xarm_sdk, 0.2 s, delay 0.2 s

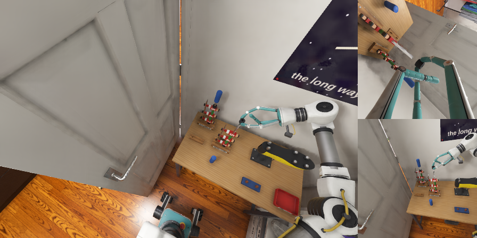R 663 -129 360, -22 83 -50, -16 48 86, 46, tips 0 53 154, 16 8 200, -16 8 200. Base. Camera 212 19 986, 46 21 -86, 40 -91 -1
arm.set_servo_cartesian([663.4, -129.0, 360.5, 120.3, 1.3, -164.2])
arm.set_gripper_position(225)
arm.move_thumb(0.0, 52.9, 153.9)
arm.move_index(15.9, 8.3, 200.0)
arm.move_middle(-15.9, 8.2, 199.9)
base.move(0.0, 0.0, 0.0)

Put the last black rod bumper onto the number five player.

arm.set_servo_cartesian([663.0, -128.6, 352.9, 119.8, 1.0, -164.3])
arm.set_gripper_position(153)
arm.move_thumb(0.0, 53.0, 153.8)
arm.move_index(7.4, 7.5, 197.6)
arm.move_middle(-8.2, 7.3, 197.9)
